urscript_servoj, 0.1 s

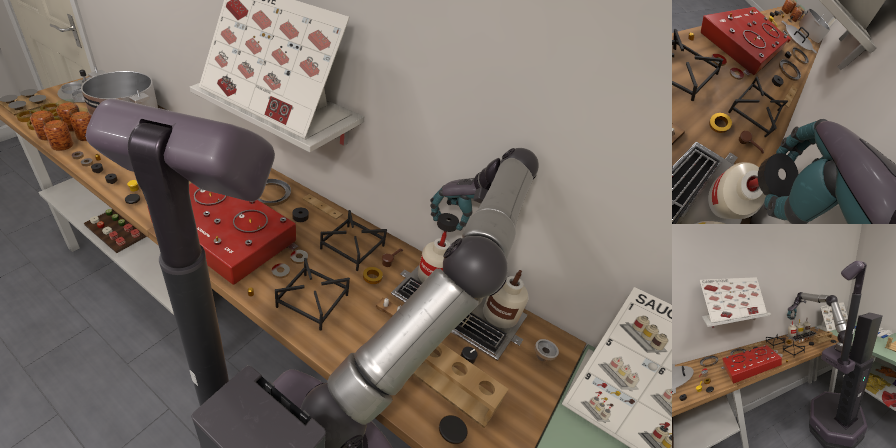R joints 18 47 39 51 9 83 -81, 633 100 211, 0 0 -100, 0 100 0, 46, tips 14 16 124, 24 76 125, 6 77 125, -10 43 56, -22 42 51. Torso joints 616. Base. Camera -252 -216 942, 61 46 -65, 64 -77 5
servoj([0.3217, 0.8140, 0.6833, 0.8893, 0.1613, 1.4477, -1.4195])
rq_move(133)
set_thumb([0.014, 0.016, 0.124])
set_index([0.024, 0.076, 0.125])
set_middle([0.006, 0.077, 0.125])
set_ring([-0.010, 0.043, 0.056])
set_little([-0.022, 0.042, 0.051])
set_torso([0.616])
set_base([0.000, 0.000, 0.0000])

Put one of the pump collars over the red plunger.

servoj([0.3359, 0.8133, 0.6841, 0.9331, 0.1634, 1.4135, -1.4372])
rq_move(172)
set_thumb([0.015, 0.028, 0.123])
set_index([0.023, 0.070, 0.125])
set_middle([0.006, 0.070, 0.124])
set_ring([-0.011, 0.043, 0.055])
set_little([-0.021, 0.042, 0.051])
set_base([0.000, 0.000, -0.0001])
